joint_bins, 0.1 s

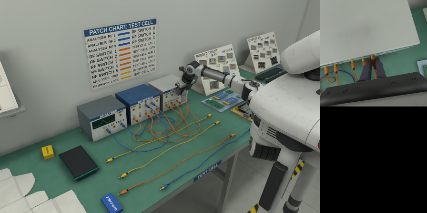R joints 53 95 -90 66 89 -68 14, 938 -218 913, 42 0 -91, 1 -100 0, 13. Torso joints 589. Base. Camera -65 755 1666, 66 -54 -52, -62 -78 2

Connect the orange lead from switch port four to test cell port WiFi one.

128 128 128 128 128 128 128 65 128 128 128 128
